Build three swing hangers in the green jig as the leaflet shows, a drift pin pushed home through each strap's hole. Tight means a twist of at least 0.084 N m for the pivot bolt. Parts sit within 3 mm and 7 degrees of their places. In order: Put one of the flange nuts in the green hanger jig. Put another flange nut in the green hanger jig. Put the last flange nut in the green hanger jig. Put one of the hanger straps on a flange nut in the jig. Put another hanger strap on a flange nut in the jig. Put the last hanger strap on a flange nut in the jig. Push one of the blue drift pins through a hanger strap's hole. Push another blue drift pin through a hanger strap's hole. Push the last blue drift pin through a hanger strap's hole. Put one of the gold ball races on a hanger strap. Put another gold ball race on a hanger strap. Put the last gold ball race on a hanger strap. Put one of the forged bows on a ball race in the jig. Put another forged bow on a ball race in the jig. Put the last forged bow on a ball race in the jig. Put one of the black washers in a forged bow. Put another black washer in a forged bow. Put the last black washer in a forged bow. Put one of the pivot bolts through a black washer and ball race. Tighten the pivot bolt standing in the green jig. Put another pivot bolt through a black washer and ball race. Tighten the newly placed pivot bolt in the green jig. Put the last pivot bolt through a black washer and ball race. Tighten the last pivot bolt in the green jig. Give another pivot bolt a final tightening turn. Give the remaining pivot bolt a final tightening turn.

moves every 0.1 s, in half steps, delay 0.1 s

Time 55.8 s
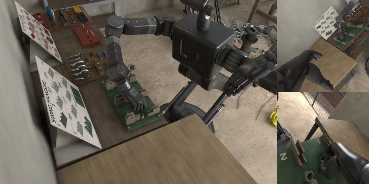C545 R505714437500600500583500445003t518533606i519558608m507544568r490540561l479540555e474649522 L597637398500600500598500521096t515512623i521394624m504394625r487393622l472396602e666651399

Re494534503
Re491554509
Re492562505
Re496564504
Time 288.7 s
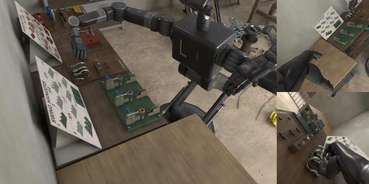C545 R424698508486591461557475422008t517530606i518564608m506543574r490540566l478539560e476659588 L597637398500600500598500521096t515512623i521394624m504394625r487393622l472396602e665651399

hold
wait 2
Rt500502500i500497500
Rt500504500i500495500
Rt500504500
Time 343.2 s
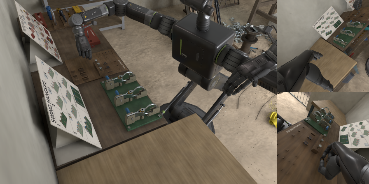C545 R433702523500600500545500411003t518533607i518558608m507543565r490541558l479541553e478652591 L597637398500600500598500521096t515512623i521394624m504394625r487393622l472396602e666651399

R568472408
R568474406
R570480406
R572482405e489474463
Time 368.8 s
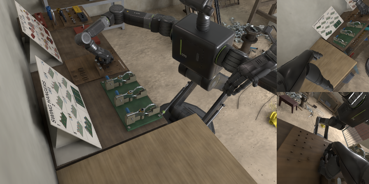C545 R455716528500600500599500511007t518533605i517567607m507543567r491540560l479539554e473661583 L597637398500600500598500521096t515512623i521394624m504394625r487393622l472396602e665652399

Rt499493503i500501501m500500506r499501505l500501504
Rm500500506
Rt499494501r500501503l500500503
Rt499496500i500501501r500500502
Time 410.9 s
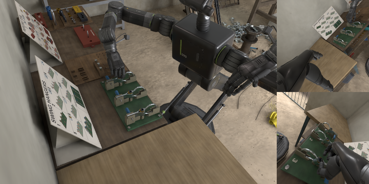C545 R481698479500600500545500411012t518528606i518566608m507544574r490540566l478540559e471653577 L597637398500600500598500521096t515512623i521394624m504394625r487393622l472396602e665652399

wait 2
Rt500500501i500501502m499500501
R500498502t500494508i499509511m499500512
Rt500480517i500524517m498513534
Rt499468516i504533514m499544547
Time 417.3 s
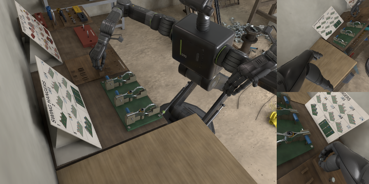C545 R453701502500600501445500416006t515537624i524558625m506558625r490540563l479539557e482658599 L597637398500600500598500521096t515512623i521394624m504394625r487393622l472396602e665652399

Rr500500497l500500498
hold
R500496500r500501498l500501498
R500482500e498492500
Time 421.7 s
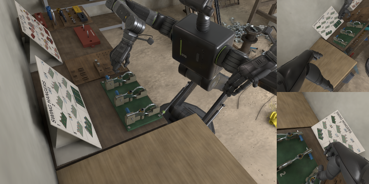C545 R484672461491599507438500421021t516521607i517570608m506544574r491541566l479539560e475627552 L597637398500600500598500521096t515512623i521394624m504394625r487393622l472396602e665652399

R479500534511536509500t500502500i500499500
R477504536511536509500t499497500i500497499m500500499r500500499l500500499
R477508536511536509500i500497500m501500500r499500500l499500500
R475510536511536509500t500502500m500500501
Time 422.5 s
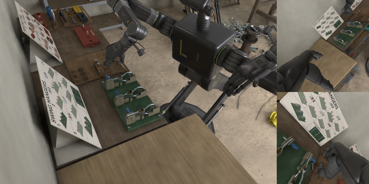C545 R475676476489595528407500462012t517527606i517565608m506544574r490540566l479539560e478622547 L597637398500600500598500521096t515512623i521394624m504394625r487393622l472396602e665652399

R475528538514536505500t500502500i500500499m499500500r499500500l500500499e510486481
R473536538514536503500t500502500i500499499m500500499e506492481
R471542539514536503500t500501501i499502501m500500501r500500501l500500501e500502480
R471554539514536501500
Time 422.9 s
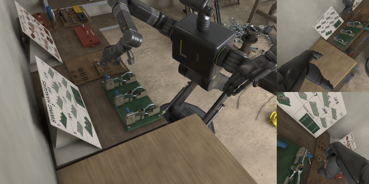C545 R469683483495592539401500487009t517529606i518563607m506543573r490540566l478539559e479620544 L597637397500600500598500521096t515512623i521394624m504394625r487393622l472396602e665652399

R473566538514534501500
R475576536512532499500
R479576530510528499500
R484562523506520499500
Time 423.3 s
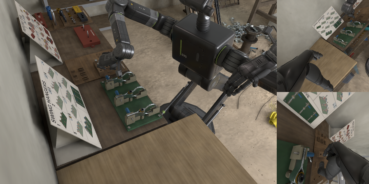C545 R464697491506588547401500511010t517529607i517564608m506543574r490540566l478539560e476626539 L597637398500600500598500521096t515512623i521394624m504394625r487393622l472396602e665651399

R491542515504510500500
R497520508502504500500
hold
hold
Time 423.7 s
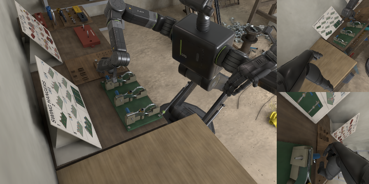C545 R463704493509586550402500518010t517529607i517564608m506543574r490540566l478539560e474631537 L597637398500600500598500521096t515512623i521394624m504394625r487393622l472396602e665652399

hold
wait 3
R502518502t500501500i500499500e501500492
R504536500498498500500e499508488
R504540500500496500500e495518488
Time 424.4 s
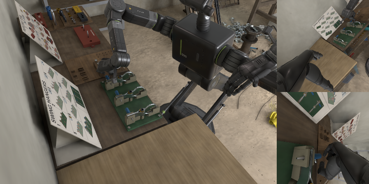C545 R463707493509586549402500518009t517530607i518564608m506543574r490540566l478539560e474631537 L597637398500600500598500521096t515512623i521394624m504394625r487393622l472396602e665651399

R502534502e495518490
R500528502e495516492
R500522502
R500512502
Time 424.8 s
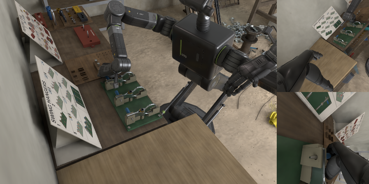C545 R463714493508586550401500516008t517530607i518564608m506543574r490540566l478539560e473635534 L597637398500600500598500521096t515512623i521394624m504394625r487393622l472396602e665652399

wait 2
Rt501499500
hold
Rt501504500i501494499
Ri501494500
hold
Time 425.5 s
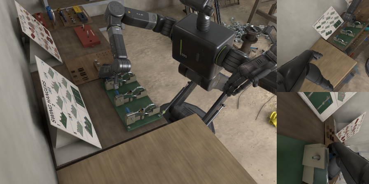C545 R463715492508586550401500516007t517531606i518563608m506543574r490540566l478539560e473636534 L597637398500600500598500521096t515512623i521394624m504394625r487393622l472396602e665651399

Ri501495500
Rt500502501i500495500
Ri500495500
Rt500502501i500495500
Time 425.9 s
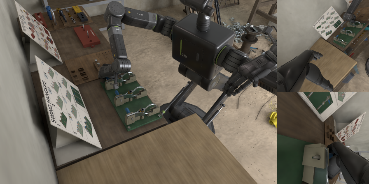C545 R463715492508586550401500516000t517535606i519556608m506543574r490540566l478539560e473636534 L597637398500600500598500521096t515512623i521394624m504394625r487393622l472396602e665651399

Rt501499499i501498498
Rt501502498i501496496m500500498r500500498l501500498
Rt502505497i502493495m500500497r500500497
Ri501495497m500500497l501501497
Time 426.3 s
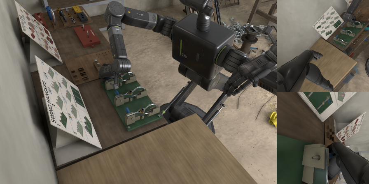C545 R463715493508586550401500516000t517535605i519554608m506543574r490540566l478539559e473636534 L597637398500600500598500521096t515512623i521394624m504394625r487393622l472396602e665651399

Rt501504499m500500497r500500497
Rt501505498m500500497r500500497l501500498
Ri501494496m500500497l500500498
Rt501506497m500500497r500500497l500500498
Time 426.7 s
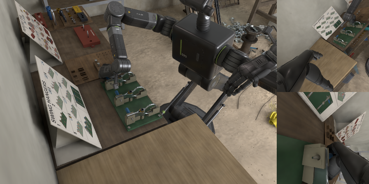C545 R463715493508586550401500516000t517536605i519554608m506544570r490540562l479540556e473636534 L597637398500600500598500521096t515512623i521394624m504394625r487393622l472396602e665651399

R500498502t501507497i501492496m500500497l500500498
R500490502m500500497r500501497l500501498
R500482502m500500497l500501498
R500470504t501505498i500495497r500501498l500501498
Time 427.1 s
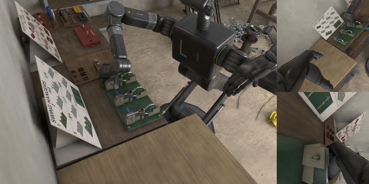C545 R463715492508586550401500516000t517536606i519553608m506544566r490540559l479540553e473636534 L597637398500600500598500521096t515512623i521394624m504394625r487393622l472396602e665651399

R503462506t501503499i500497498m500501498r500501498
R503452508m500501500r499502499
R501450508r499501500
R501452508t500503499i501496498l500500501
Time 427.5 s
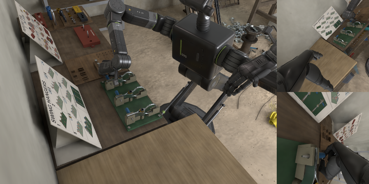C545 R464707493508587549401500516000t518536606i519553608m506544563r490542557l478541552e474632537 L597637398500600500598500521096t515512623i521394624m504394625r487393622l472396602e665651399

R503460506500500500500t500503499i501497499m500500501e509476509
R500476504t500503499i501496499m500501500l500501500
Rt500504498i500496498m500500499r500501499
R500498502t500506498i500495497
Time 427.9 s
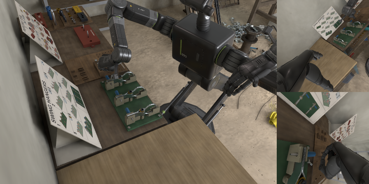C545 R464700494508587549401500516000t518538605i520550607m506545564r490542557l478541552e475628539 L597637398500600500598500521096t515512623i521394624m504394625r487393622l472396602e665651399

Rt501507497i501494496m500500499l501500499
Rt501507497i501494497
R500498504t500502500i500498500m500501498r500501498l500500498
Rt500501500i499500500m500500501r500499500l500499500
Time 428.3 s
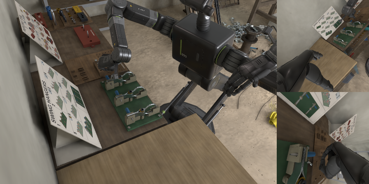C545 R464700494508586550401500516000t518539605i520549607m506545563r490543556l478542551e475628539 L597637397500600500598500521096t515512623i521394624m504394625r487393622l472396602e665651399

R500498502m500499503r500499502l501499502
Ri500500499m500499504r500499504l501499503
Rm500499504r500499503l501499503
Rr500499502
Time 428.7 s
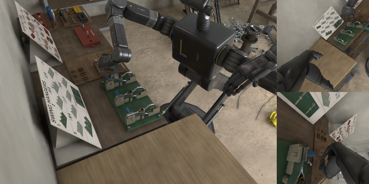C545 R464699494508587549401500516000t517539606i519551607m506544565r490542558l479541552e475628539 L597637398500600500598500521096t515512623i521394624m504394625r487393622l472396602e665651399

hold
Rm500500501r500500501l500500501
Ri500498499
hold
Rt501501501i500500502
Rt501494509i497512513m500500502
Rt499474518i495534519r500500502l501500501
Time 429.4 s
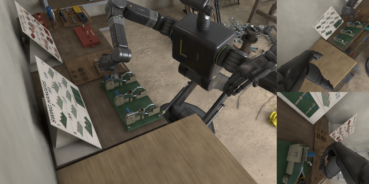C545 R464700494508587550401500516000t518539607i519552609m506544568r490542560l478540555e475628539 L597637398500600500598500521096t515512623i521394624m504394625r487393622l472396602e665651399

Rt497457516i495548513m500499504l501499502
Rt499460509i498538504m500499504r500501503l501499504
Rt499473500i501519498m500500504r500500502l500499504
Rt499488498i501508498r500500502l500500502
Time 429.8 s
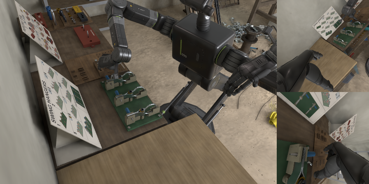C545 R464700494508587550401500516060t516496625i514601625m506543572r490542563l479539558e475628539 L597637398500600500598500521096t515512623i521394624m504394625r487393622l472396602e665651399

Rt499495499l500500501
Rt499498499r500499501
Rr500499501
R500492502t500504501i500495501r500499502
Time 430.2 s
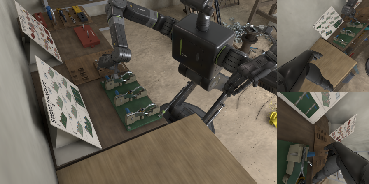C545 R464700494508587549401500516072t515488623i515605624m506543574r490541565l479539559e475628539 L597637398500600500598500521096t515512623i521394624m504394625r487393622l472396602e665651399

R500474502t500510502i500489502
R500464504498494500500t500515501i500488501
R502474504498482500500i500493499
R502488504496470500500
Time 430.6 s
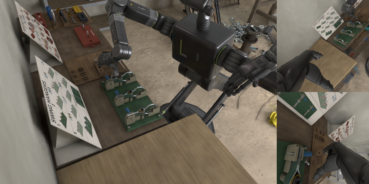C545 R464695494507587549401500513054t515498624i515592627m506543574r490540566l479539559e476626540 L597637398500600500598500521096t515512623i521394624m504394625r487393622l472396602e665651399

R504496504494464501500i500494499
R505498506494462501500t500502498i500489500
R504498504494460499500t500507500i500488500e500496542
R504498504494460499500t500513500i500488500
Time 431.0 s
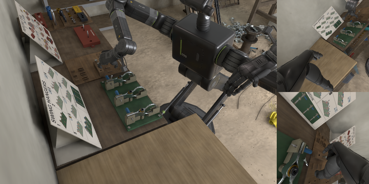C545 R464694494494588546401500488043t515505624i515582625m506543574r490540566l479539559e476625547 L597637398500600500598500521096t515512623i521394624m504394625r487393622l472396602e665651399

R505498506492460499500t500512500i500488500
R505498506494460499500t500510500i500488500
R503498506494460497500t500509500i501488500
R503498506494460497500t500509500i500494500
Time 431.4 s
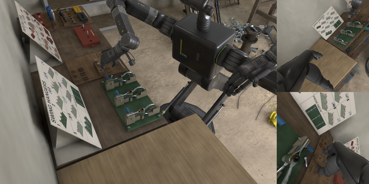C545 R465694494483590540408500460022t515519624i515568626m506543574r490540566l479539559e475626557 L597637398500600500598500521096t515512623i521394624m504394625r487393622l472396602e666651399

R505498506494462497500t500510500i500495500e503512562
R505498506494462497500t500500499
R503498506494460497500t500504499i501492498m500500499r500500499l500500499
R503500506496460496500t500503500i500499500m500500501r500499500l500500501
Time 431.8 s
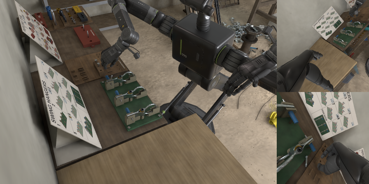C545 R465694494476592530423500436011t515526624i515562626m506543574r490540566l479539559e476629569 L597637398500600500598500521096t515512623i521394624m504394625r487393622l472396602e665651399

R503500506495460494500t500503500i500501500
R503498506495460494500t500503501m500500501l500500501e507546560
R503498506495460494500t500502499i500498499r500501500
R503500506495460494500t500501500i500501500r500501500
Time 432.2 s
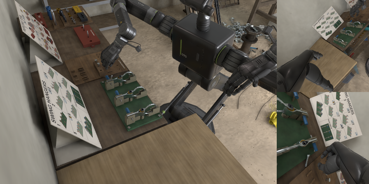C545 R465694495471594520444500417007t515530624i516561625m507543575r490540566l478539560e477637581 L597637398500600500598500521096t515512623i521394624m504394625r487393622l472396602e665651399

R500500504495460494500t500502500
R500500504497462494500
R503500506497460494500
R503500506497460494500
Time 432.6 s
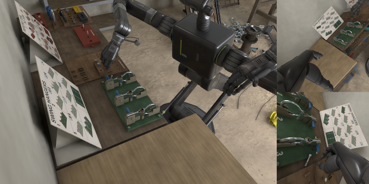C545 R466695495471595510469500405006t515532624i516561625m507543575r490540566l478539560e479644591 L597637398500600500598500521096t515512623i521394624m504394625r487393622l472396602e665651399

R500500504497460494500
R500500504499460494500
R500500504499460494500
R500500504501460494500
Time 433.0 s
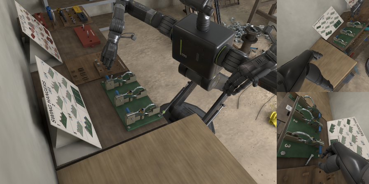C545 R466695495474596501497500400005t515532624i516561625m507543575r490540566l478539560e482649597 L597637398500600500598500521096t515512623i521394624m504394625r487393622l472396602e665651399

R500502504501460494500
R500502504501460494500
R500502502501460494500
R500500502501460494500
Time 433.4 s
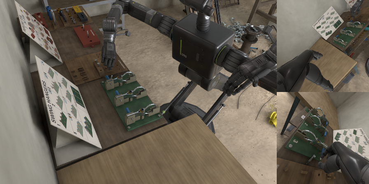C545 R466696496479598495525500403005t515532624i516561625m507543575r490540566l478539560e482651597 L597637398500600500598500521096t515512623i521394624m504394625r487393622l472396602e665651399

R500502502501460494500e493490487
R500502504501460494500
R502502502504460496500
R502502502504460496500
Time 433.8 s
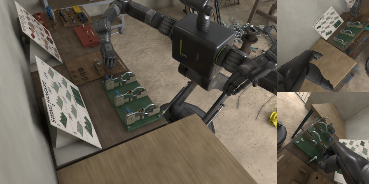C545 R466696496485598491551500414005t515532624i516561625m507543575r490540566l478539560e480649594 L597637398500600500598500521096t515512623i521394624m504394625r487393622l472396602e665651399

R500502502504460496500
R500502502504460496500
R502504502506460495500
R502504502506460495500
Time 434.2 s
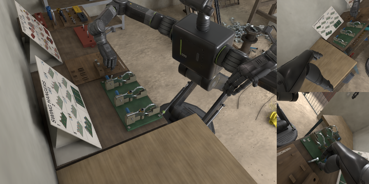C545 R467697496490599490573500432005t515532624i516561625m507543575r490540566l478539560e477648588 L597637398500600500598500521096t515512623i521394624m504394625r487393622l472396602e665651399

R500504502506460495500e484488457
R500504502506462497500
R502504502506462497500
R502506502506460497500
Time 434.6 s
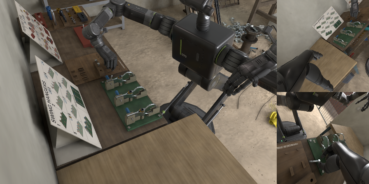C545 R467698496496600492589500455005t515532624i516561625m507543575r490540566l478539560e474647580 L597637398500600500598500521096t515512623i521394624m504394625r487393622l472396602e665651399

R500506502506460497500
R502506502506460497500
R502508502506460499500e490492455
R502510502506460499500e492490455
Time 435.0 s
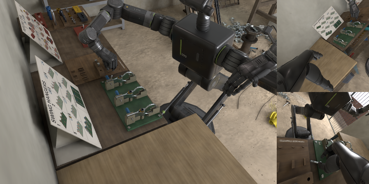C545 R467700496500600495598499482005t515532624i516561625m507543575r490540566l478539560e471646571 L597637398500600500598500521096t515512623i521394624m504394625r487393622l472396602e665651399

R502510502506464499500
R502510502506468499500
R502508502504474502500
R502506502502482502500
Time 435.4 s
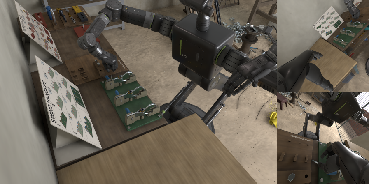C545 R468702497501600499600499507005t515532624i516561625m507543575r490540566l478539560e469645563 L597637398500600500598500521096t515512623i521394624m504394625r487393622l472396602e665652399

hold
hold
hold
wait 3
R500516500502502500500
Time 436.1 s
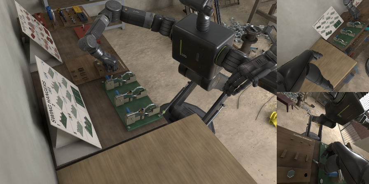C545 R468703497500600500599500512005t515532624i516561625m507543575r490540566l478539560e469646561 L597637398500600500598500521096t515512623i521394624m504394625r487393622l472396602e665652399

R502534498502506500500
R502542500
R500534502e498510496
R500528502498502500500e500504500
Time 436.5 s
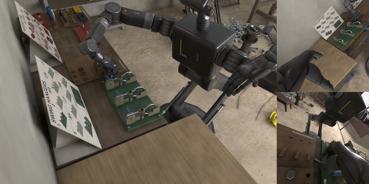C545 R468709496500600501600500509005t515532624i516561625m507543575r490540566l478539560e468648560 L597637398500600500598500521096t515512623i521394624m504394625r487393622l472396602e665652399

R500522502
R500512502
R500504502
hold
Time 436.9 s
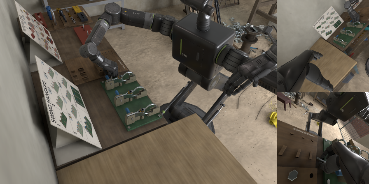C545 R468713496500600500600500509005t515532624i516561625m507543575r490540566l478539560e468649560 L597637398500600500598500521096t515512623i521394624m504394625r487393622l472396602e666651399

hold
Rt499499500
Rt499504500i500496500
hold
Rt500505500i500496500
Rt500505500i500495500
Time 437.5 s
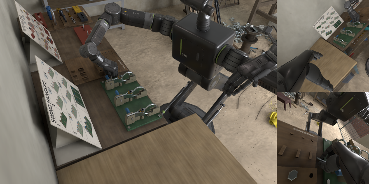C545 R468713496500600500600500509001t515535624i516558625m507543575r490540566l478539560e468649560 L597637398500600500598500521096t515512623i521394624m504394625r487393622l472396602e666651399

hold
Rt500501500i500497500
Rt501506497i501493497m500500499r500500499l501500499
Rt501513495i502487495m500500497r500500497l501500497
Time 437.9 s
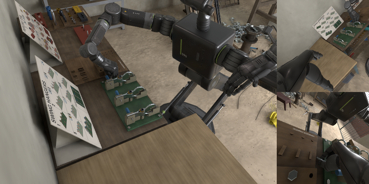C545 R468713496500600500600500509000t515537625i516557626m507543575r490540566l478539560e468649560 L597637398500600500598500521096t515512623i521394624m504394625r487393622l472396602e666651399

Rt502518493i503484493
Rt502517494m500500497r500500497l501500497
Rm500500497r500500497l501500497
Rm500500497r500500497
